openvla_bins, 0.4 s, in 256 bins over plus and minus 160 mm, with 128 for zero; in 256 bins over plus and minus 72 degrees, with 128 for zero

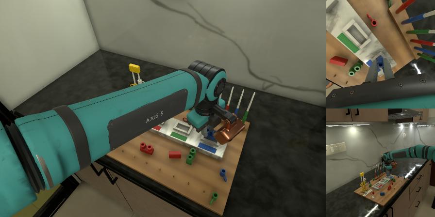R 147 73 620, 21 63 75, 78 -57 25, 17. Camera 587, -6 -69 -72

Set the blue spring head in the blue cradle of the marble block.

128 129 128 126 124 132 0
